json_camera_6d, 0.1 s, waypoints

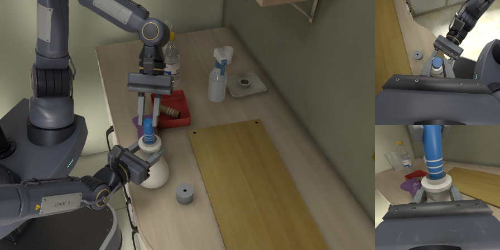R -99 63 1058, 58 -44 68, 80 43 -41, 53. L -102 -10 977, -9 99 13, -99 -10 9, 26. Base. Camera 918, 2 -70 -71
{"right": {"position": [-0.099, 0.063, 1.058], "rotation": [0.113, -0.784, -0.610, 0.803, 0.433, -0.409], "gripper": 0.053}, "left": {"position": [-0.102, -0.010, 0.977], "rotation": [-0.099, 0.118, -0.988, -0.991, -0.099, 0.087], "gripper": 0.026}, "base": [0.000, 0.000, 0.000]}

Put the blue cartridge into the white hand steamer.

{"right": {"position": [-0.099, 0.063, 1.058], "rotation": [0.117, -0.788, -0.604, 0.803, 0.433, -0.410], "gripper": 0.044}, "left": {"position": [-0.103, 0.012, 0.999], "rotation": [-0.086, 0.120, -0.989, -0.992, -0.100, 0.074], "gripper": 0.000}, "base": [0.000, 0.000, 0.000]}
